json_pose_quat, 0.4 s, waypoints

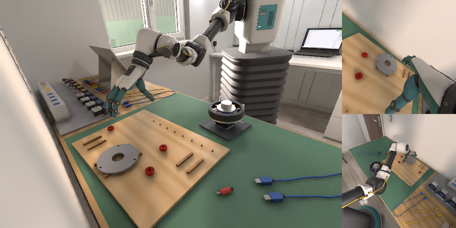R 555 -621 137, 2 -3 -100, 69 -72 4, 96, tips 15 -29 113, 21 122 114, 4 123 114, -12 123 111, -29 119 90. Base. Camera 1072 -477 387, -88 -4 -48, 0 100 -9
{"arm": {"position": [0.555, -0.621, 0.137], "rotation": [0.017, 0.927, 0.374, 0.007], "gripper": 0.096, "thumb": [0.015, -0.029, 0.113], "index": [0.021, 0.122, 0.114], "middle": [0.004, 0.123, 0.114], "ring": [-0.012, 0.123, 0.111], "little": [-0.029, 0.119, 0.090]}, "base": [0.000, 0.000, 0.000]}

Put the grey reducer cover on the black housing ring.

{"arm": {"position": [0.562, -0.626, 0.130], "rotation": [0.013, 0.927, 0.374, 0.004], "thumb": [0.015, -0.030, 0.112], "index": [0.021, 0.123, 0.113], "middle": [0.004, 0.123, 0.115], "little": [-0.028, 0.119, 0.090]}, "base": [0.064, -0.038, 0.008]}
